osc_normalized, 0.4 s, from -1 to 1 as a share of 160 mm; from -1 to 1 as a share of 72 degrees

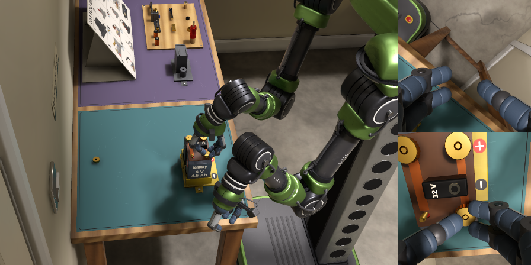R 440 80 132, -1 0 -100, -100 -1 1, 4, tips 0 -10 141, 12 12 145, -12 10 145. L 439 350 173, 0 0 -100, 77 64 0, 25, tips 0 21 145, 12 -21 147, -12 -20 147. Base. Camera 678 1079 1365, -14 -65 -75, -99 14 6

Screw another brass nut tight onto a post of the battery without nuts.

[0.004, -0.001, 0.003, -0.004, 0.001, -0.163, 1.00, 0.000, 0.006, -0.006, 0.000, -0.007, -0.004, 0.000, -0.007, -0.004, 0.000, 0.000, 0.000, 0.000, 0.000, 0.000, 0.61, 0.000, 0.000, 0.000, 0.000, 0.000, 0.000, 0.000, 0.000, 0.000, 0.000, 0.000, 0.000]
